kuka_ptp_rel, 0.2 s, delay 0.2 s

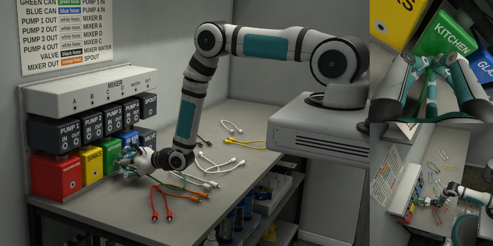R joints 8 80 90 -9 -65 110, 758 -57 56, 96 1 -27, -7 -95 -30, 10, tips 0 -12 142, 9 -3 140, 7 9 141, -8 13 143, -15 -6 144. Torso joints 878. Base. Camera -95 1097 641, 44 -85 -29, -88 -47 3

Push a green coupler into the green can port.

PTP_REL {A1 0.03, A2 0.31, A3 -0.45, A4 -0.01, A5 -0.09, A6 0.15}
GRIP(6.0)
SET_base({forward 0.3, left 0.0, turn_left 0.00})
